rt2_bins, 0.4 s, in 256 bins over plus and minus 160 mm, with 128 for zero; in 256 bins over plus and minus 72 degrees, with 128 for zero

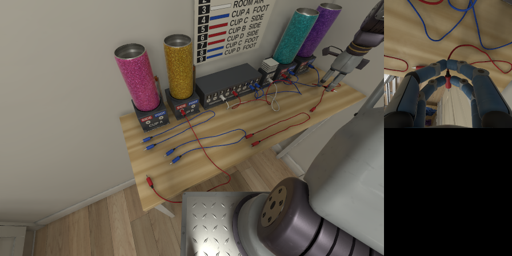R 820 -393 85, 3 -6 -100, 70 -71 7, 0, tips 18 -7 143, 18 4 142, -18 11 145, -18 -11 145. Base. Head 0 55. Camera 304 190 493, 58 0 -82, 0 -100 0

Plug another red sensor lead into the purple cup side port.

0 155 123 130 125 134 204 255 128 128 128 128 128 128 128 128 128 128 128 128 128 128 128 128 128
